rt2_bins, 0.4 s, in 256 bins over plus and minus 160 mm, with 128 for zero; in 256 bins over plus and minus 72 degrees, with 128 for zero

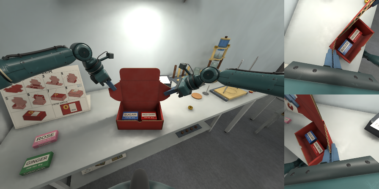R 557 -140 151, 37 65 -66, 87 -49 1, 2. L 564 137 181, 21 -38 -90, -89 -46 -1, 2. Base. Camera 116 -2 472, 80 -1 -60, -2 -100 0

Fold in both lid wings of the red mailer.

0 118 134 127 128 128 97 255 121 123 128 128 128 159 255 128 128 128
